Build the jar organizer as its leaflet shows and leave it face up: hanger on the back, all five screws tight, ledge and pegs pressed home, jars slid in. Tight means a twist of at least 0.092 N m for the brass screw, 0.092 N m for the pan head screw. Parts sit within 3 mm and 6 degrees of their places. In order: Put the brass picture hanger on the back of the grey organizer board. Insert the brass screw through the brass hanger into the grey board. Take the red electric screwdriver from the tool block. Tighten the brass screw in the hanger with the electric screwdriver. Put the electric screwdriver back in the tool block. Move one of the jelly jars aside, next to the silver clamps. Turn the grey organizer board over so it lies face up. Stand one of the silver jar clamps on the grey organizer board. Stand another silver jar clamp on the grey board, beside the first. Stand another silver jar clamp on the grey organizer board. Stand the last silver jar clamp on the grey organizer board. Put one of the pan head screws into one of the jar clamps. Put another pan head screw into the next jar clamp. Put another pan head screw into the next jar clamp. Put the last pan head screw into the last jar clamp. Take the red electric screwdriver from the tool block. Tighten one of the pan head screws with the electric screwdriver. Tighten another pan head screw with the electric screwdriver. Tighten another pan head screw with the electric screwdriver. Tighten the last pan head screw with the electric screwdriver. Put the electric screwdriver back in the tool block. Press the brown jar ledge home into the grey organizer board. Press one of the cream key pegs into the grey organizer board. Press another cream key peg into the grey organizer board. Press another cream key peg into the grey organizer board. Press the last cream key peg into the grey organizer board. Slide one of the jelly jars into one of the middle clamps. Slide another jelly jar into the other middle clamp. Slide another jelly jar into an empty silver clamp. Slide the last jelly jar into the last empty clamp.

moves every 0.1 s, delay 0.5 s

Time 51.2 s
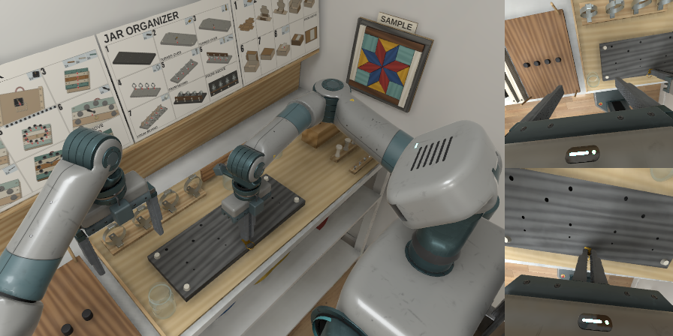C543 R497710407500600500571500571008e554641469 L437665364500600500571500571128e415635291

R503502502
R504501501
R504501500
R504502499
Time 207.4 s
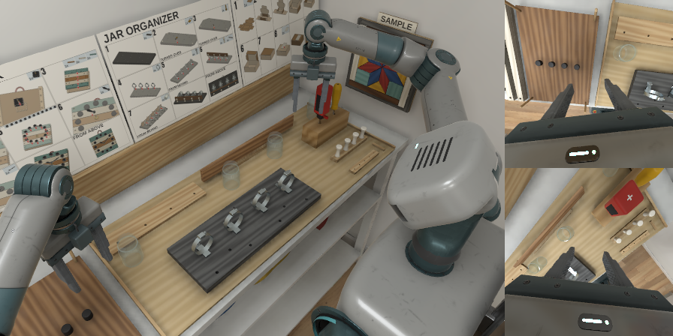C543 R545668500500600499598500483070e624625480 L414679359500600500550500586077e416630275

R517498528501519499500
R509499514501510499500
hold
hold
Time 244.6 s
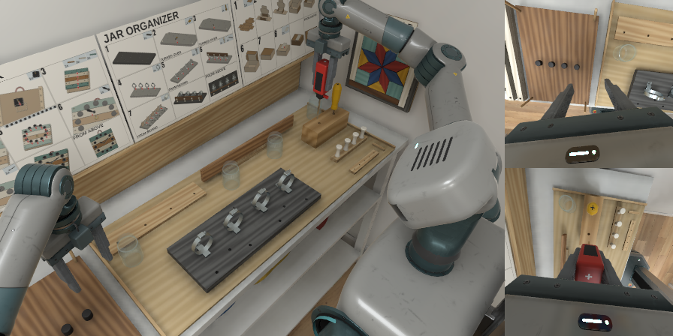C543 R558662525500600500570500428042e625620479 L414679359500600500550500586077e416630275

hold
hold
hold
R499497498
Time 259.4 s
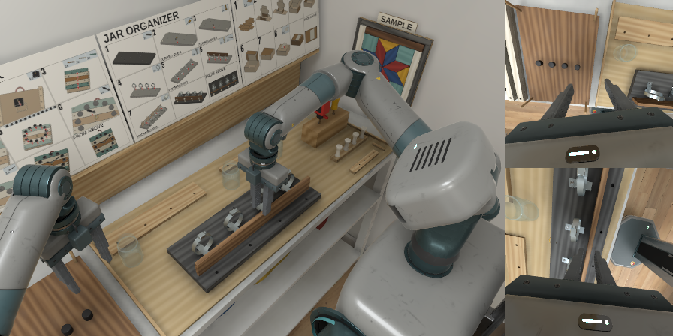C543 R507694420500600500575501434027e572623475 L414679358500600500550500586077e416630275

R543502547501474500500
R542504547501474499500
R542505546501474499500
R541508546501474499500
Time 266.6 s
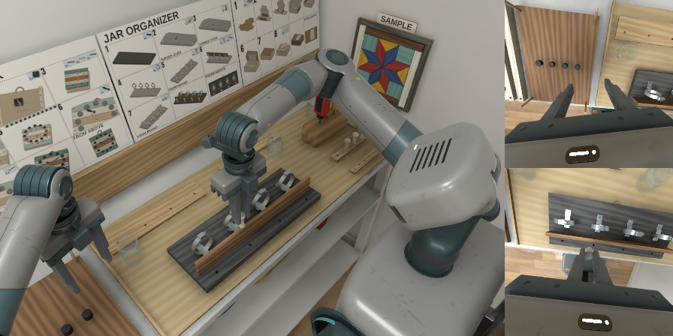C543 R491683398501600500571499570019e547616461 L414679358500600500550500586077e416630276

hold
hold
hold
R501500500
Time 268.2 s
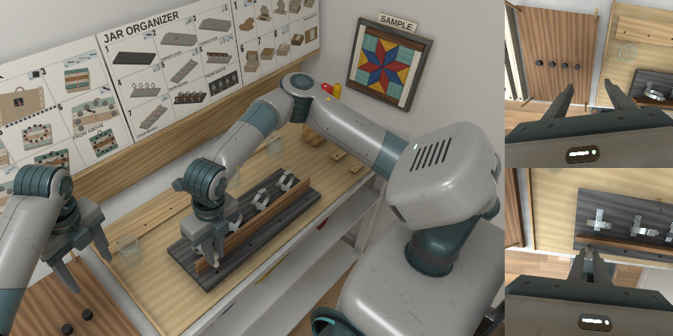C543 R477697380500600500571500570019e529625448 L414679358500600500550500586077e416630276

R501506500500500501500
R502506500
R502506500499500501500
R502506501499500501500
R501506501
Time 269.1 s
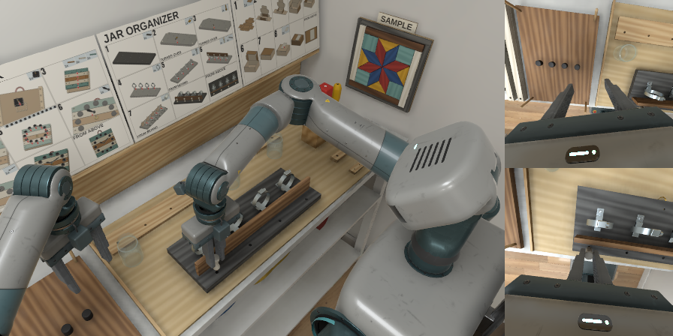C543 R478700380499600499571501570019e529626448 L414679358500600500550500586077e416630276

R502506500
R502506500
R501507500
R501508500
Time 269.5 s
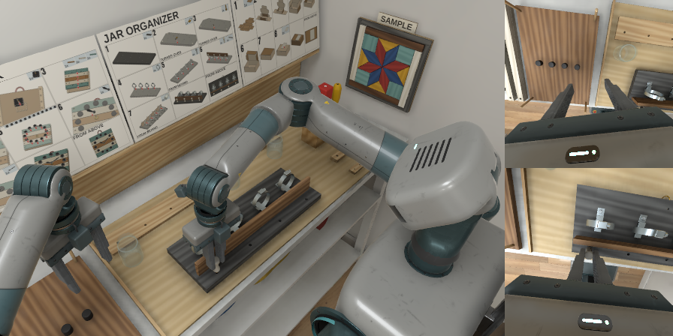C543 R477703380499600499571502570019e529628449 L414679358500600500550500586077e416630276

R501510500
R502510500
hold
R501499500
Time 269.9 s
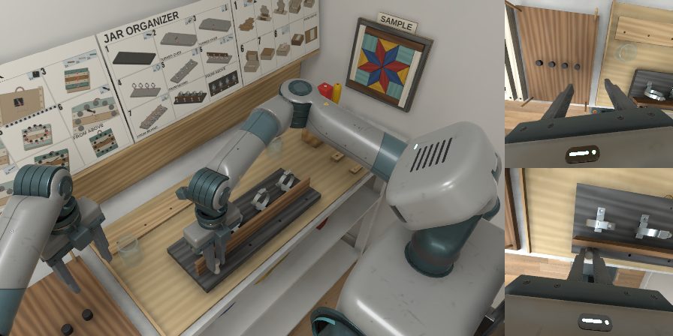C543 R477704380498600499571502570019e529630449 L414679358500600500550500586077e416630276

hold
hold
hold
hold
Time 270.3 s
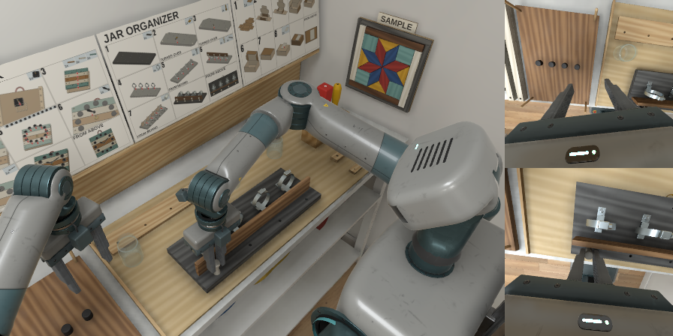C543 R477706380498600499571502570019e529631449 L414679358500600500550500586077e416630276

hold
hold
R502498500
hold
hold
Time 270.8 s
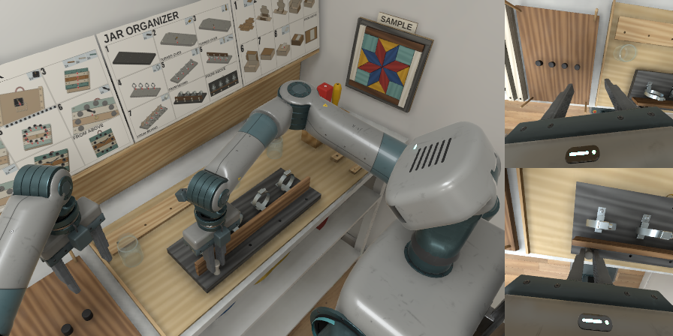C543 R477706380499600499571501570019e529631449 L414679358500600500550500586077e416630276

hold
R502498500500500500517
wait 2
R501499500
R501493501
R502482501
R509473509
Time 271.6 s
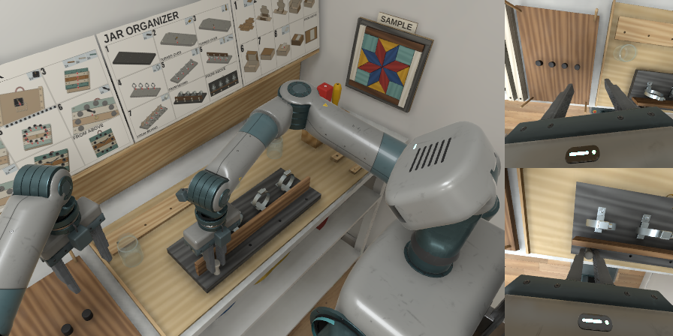C543 R477705380499600499571502570036e529631449 L414679358500600500550500586077e416630276

R520470521
R531473534
R537478542
R541485546
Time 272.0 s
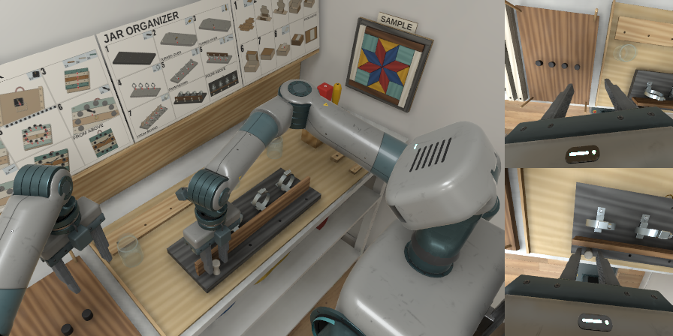C543 R478705381499600499571502570036e529630449 L414679358500600500550500586077e416630276

R542491547e552498534
R543496548e555500532
R543498548
R543499549
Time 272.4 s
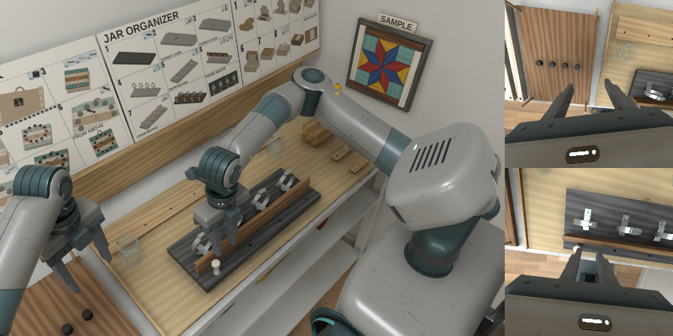C543 R484694389498600499571502570036e536625455 L414679358500600500550500586077e416630276

R543500549
R543500549
R543500548501500499500e562506516
R544500548e562507512
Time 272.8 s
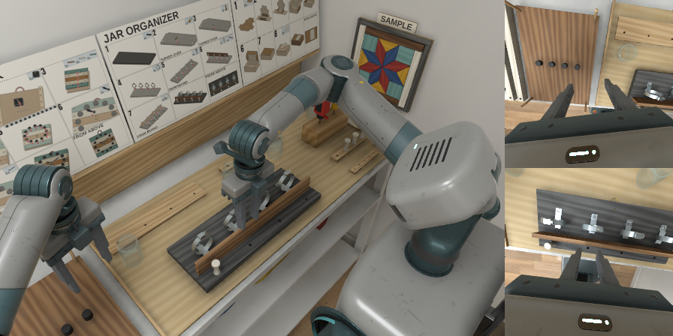C543 R499691406498600499571502570036e555623468 L414679358500600500550500586077e416630276

R544501548e564507509
R543502548e564510506
R543503548e562511502
R543504548e558511498
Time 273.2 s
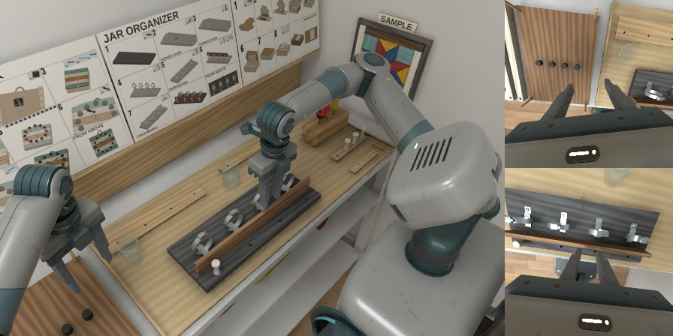C543 R514691425498600499571502570036e578626478 L414679359500600500550500586077e416630275

R543504548e557510495
R542504548
R542505548
R542506548501500499500
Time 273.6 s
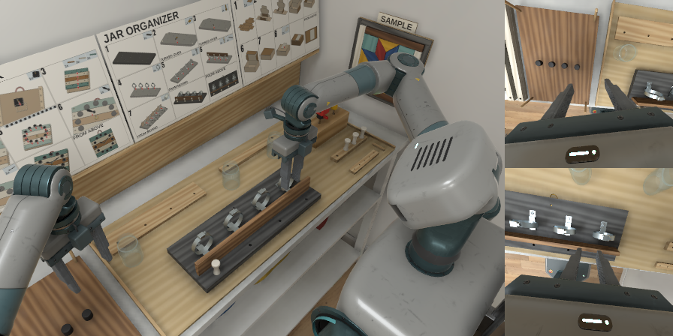C543 R527692440498600499571502570036e602629482 L414679359500600500550500586077e416630275

R543506548
R542506547
R542506547e535507487
R542506547e531504487
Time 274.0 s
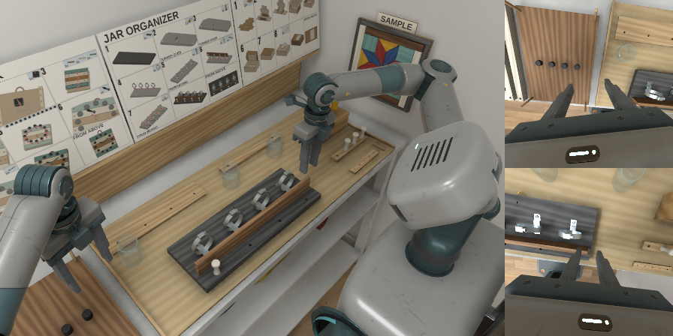C543 R544694460498600499571502570036e625633481 L414679359500600500550500586077e416630275

R542506548
R542507548
R541506547
R537505541
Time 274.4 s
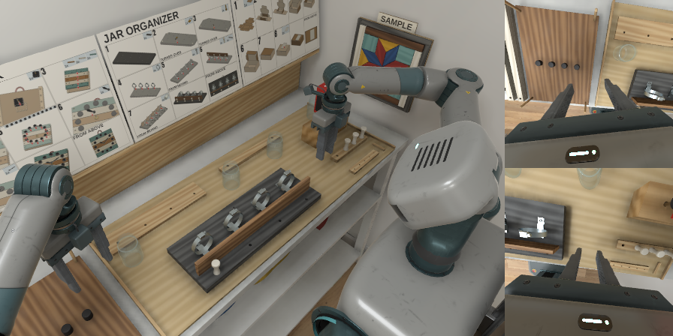C543 R559696478499600499571501571036e642637477 L414679359500600500550500586077e416630276

R529504532
R518502520
R509500510
hold
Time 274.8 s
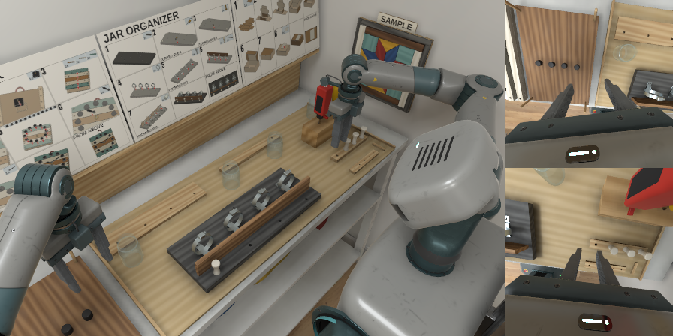C543 R574699496499600499571502571036e654639472 L414679359500600500550500586077e416630276

R501499500501500499500
R500499499
hold
R499504498
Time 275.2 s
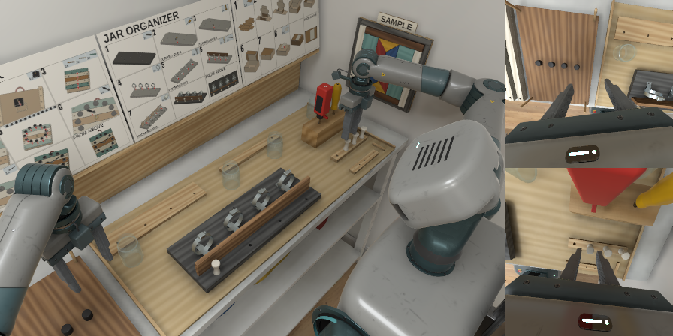C543 R583701507499600499571501571036e659641469 L414679359500600500550500586077e416630276

R499512498
R499519498
R500521498
R500516498
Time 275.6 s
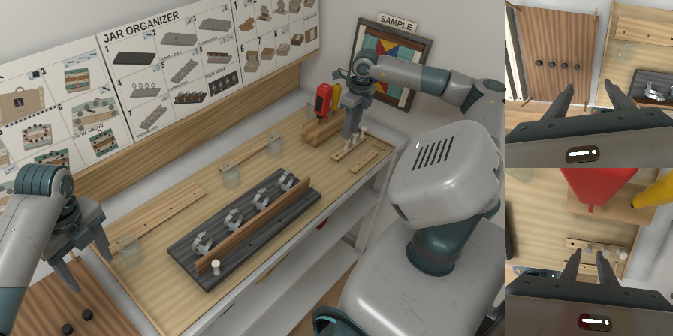C543 R584701508500600500571500571036e660641469 L414679359500600500550500586077e416630276

R500509499
R500502499
hold
hold
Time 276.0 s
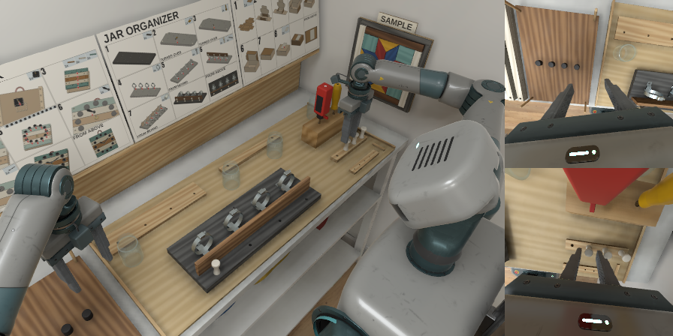C543 R583706508500600500571500571036e659642469 L414679359500600500550500586077e416630276

R500499499500500500464
hold
hold
hold
hold
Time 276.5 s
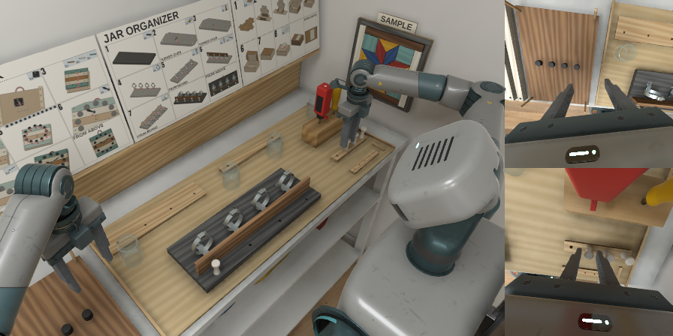C543 R583709507500600500571500571036e660643469 L414679359500600500550500586077e416630276

hold
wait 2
R500498498
hold
hold
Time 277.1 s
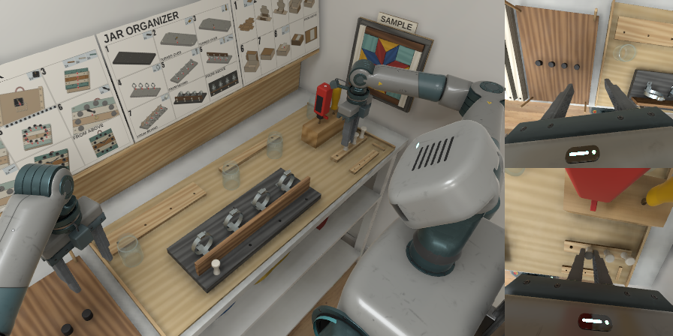C543 R583709507500600500571500571020e659643469 L414679359500600500550500586077e416630276

hold
R500491499
R500483499
R497472495
R491468488
R480471473e488490506
R468478460e483490509
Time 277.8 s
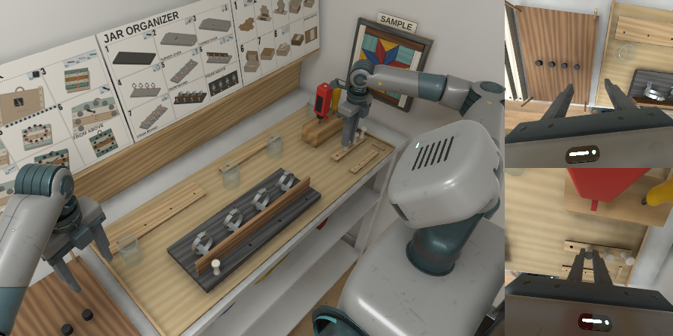C543 R583709507500600500571500571019e659643469 L414679359500600500550500586077e416630276

R461484452e476490512
R459486449e474492513
R460487449e469492514
R460487448e466489514
